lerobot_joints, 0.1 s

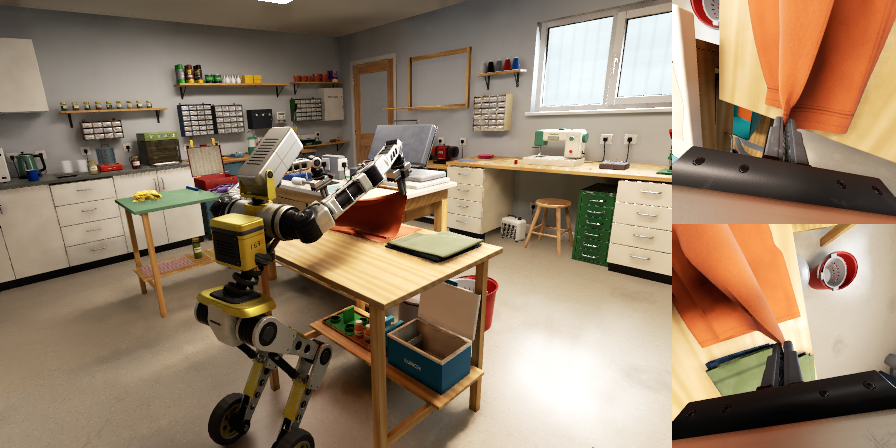R joints 121 22 -116 40 -69 87 -62, 633 -274 199, 30 -6 -95, 92 -23 30, 3. L joints 111 18 -109 45 109 -78 -78, 650 175 123, 30 -7 -95, -92 23 -31, 4. Torso joints 234. Base. Camera -891 -1073 549, 76 59 -27, 60 -80 -5
{"right_j1.pos": 120.7, "right_j2.pos": 22.0, "right_j3.pos": -116.4, "right_j4.pos": 40.4, "right_j5.pos": -69.1, "right_j6.pos": 87.0, "right_j7.pos": -61.5, "right_grip.pos": 2, "left_j1.pos": 111.2, "left_j2.pos": 17.9, "left_j3.pos": -109.3, "left_j4.pos": 45.5, "left_j5.pos": 109.4, "left_j6.pos": -78.1, "left_j7.pos": -78.4, "left_grip.pos": 4, "t1.pos": 234.0, "forward.pos": 0.0, "left.pos": 0.0, "turn_left.pos": 0.0}

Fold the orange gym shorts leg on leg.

{"right_j1.pos": 117.0, "right_j2.pos": 20.6, "right_j3.pos": -116.1, "right_j4.pos": 36.2, "right_j5.pos": -69.6, "right_j6.pos": 84.2, "right_j7.pos": -64.1, "right_grip.pos": 0, "left_j1.pos": 109.4, "left_j2.pos": 16.9, "left_j3.pos": -109.1, "left_j4.pos": 43.8, "left_j5.pos": 108.4, "left_j6.pos": -76.2, "left_j7.pos": -79.0, "left_grip.pos": 0, "t1.pos": 234.0, "forward.pos": 0.0, "left.pos": 0.0, "turn_left.pos": 0.0}
